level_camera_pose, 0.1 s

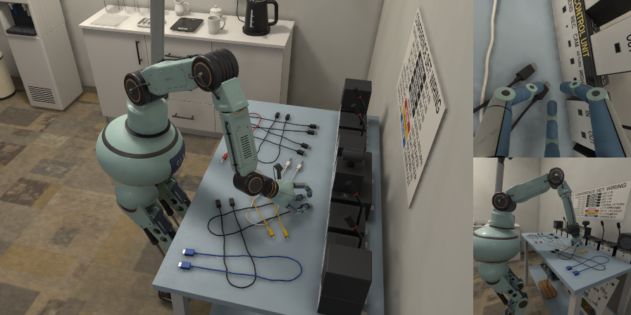R 226 984 1005, 77 58 28, 57 -40 -72, 31, tips 0 -24 146, 20 11 146, -20 11 146. Base. Camera 1027, 0 62 78, 100 0 0
R557746501577558528557460428031t500500500i500500500m500500500 B500500500

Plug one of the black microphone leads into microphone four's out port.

R557749501577558528556460428028t500502500i499499500m501499500
